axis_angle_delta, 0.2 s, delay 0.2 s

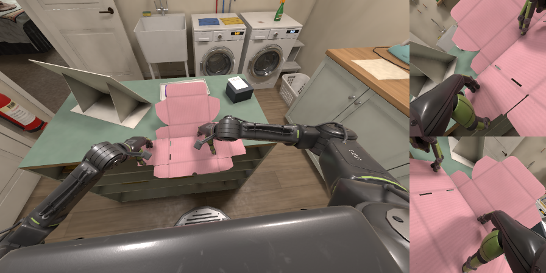R 427 -52 871, -1 0 -100, 90 44 -1, 96, tips 15 -12 123, 23 105 124, 7 105 125, -10 40 66, -22 39 59. L 399 215 866, 2 -2 -100, -99 13 -2, 70, tips 15 -3 124, 24 -89 125, 5 -87 125, -10 -40 66, -21 -39 59. Base. Head -6 55. Camera 91 -9 1403, 57 -6 -82, -11 -99 0

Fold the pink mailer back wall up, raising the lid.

right position: 0.2 0.0 0.0; rotation: -0.84 0.08 0.54 0.5; thumb: 0.0 0.2 0.1; index: 0.0 -0.2 0.1; middle: -0.2 0.0 -0.1; ring: 0.0 0.0 0.0; little: 0.0 0.0 0.0
left position: -0.6 0.1 -1.3; rotation: 0.00 1.00 0.09 3.1; gripper: 5.5; thumb: -0.1 -0.2 0.1; index: 0.0 0.0 0.0; middle: 0.0 0.4 0.3; ring: 0.0 0.0 -0.1; little: 0.0 0.0 0.0
base: 0.0 0.0 0.0
